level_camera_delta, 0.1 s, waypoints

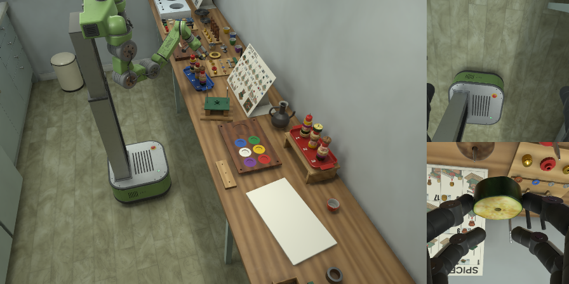R -61 1062 1854, 52 82 23, -42 1 91, 41, tips 18 -28 147, 18 29 146, -18 21 145, -18 -21 145. L -713 1134 2394, 0 100 0, 93 0 37, 126, tips 18 74 147, 18 -74 147, -18 -74 147, -18 74 147. Base. Camera 2141, 0 71 70, 100 0 0

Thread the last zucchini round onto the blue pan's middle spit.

R465519550501498500486t500505499i500492498m500499501r500500500 L500500499500500500500 B500500500
